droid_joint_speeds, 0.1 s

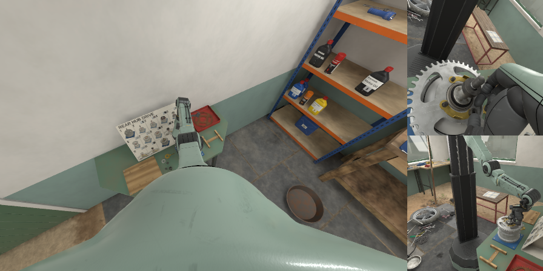R joints -8 43 38 16 -109 -149, 607 107 140, 8 -3 -100, -92 37 -9, 5, tips 22 39 129, 24 74 131, 8 52 89, -14 49 79. Torso joints 827. Base. Head -3 58. Camera 99 -4 992, 53 -3 -85, -5 -100 0

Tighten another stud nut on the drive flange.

[0.02, -0.04, 0.09, 0.03, -0.03, 0.04, 0.96, 0.000, 0.000, 0.000, -0.003, -0.011, 0.002, 0.000, 0.000, 0.000, 0.000, 0.000, 0.000, 0.000, 0.000, 0.000, 0.00, 0.00, 0.00]
